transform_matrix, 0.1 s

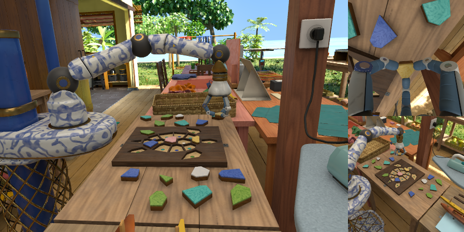R 668 94 52, 0 -1 -100, 100 -7 0, 34, tips 0 -26 132, 22 13 132, -22 13 132. Base. Camera 579 -893 348, -10 95 -28, 99 9 -4
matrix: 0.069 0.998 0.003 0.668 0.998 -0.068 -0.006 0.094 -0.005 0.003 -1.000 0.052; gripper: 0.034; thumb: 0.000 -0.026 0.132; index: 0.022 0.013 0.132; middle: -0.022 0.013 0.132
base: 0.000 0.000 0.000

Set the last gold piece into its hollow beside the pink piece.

matrix: 0.055 0.999 0.001 0.617 0.998 -0.055 -0.009 0.052 -0.009 0.002 -1.000 0.058; gripper: 0.020; thumb: 0.000 -0.022 0.131; index: 0.017 0.010 0.130; middle: -0.016 0.010 0.130
